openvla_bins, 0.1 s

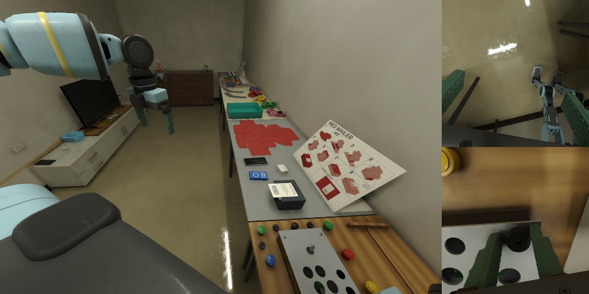R 392 451 362, 0 80 59, 23 58 -78, 33. L -212 -68 487, 0 80 59, 89 27 -36, 110. Base. Camera 647, 0 -81 -59

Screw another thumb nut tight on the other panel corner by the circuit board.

128 122 123 128 128 128 76 128 128 128 128 128 128 255 128 128 128
